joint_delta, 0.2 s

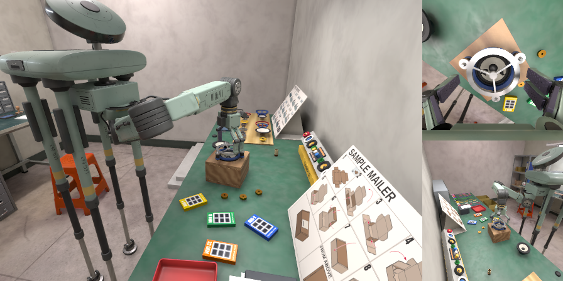R joints 31 110 -77 114 -66 93 24, 587 211 147, 0 0 -100, 88 -47 0, 120. Torso joints 611. Base. Camera 947 -542 533, -47 79 -40, 87 50 -2

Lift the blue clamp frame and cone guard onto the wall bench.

R500489483512483485505500
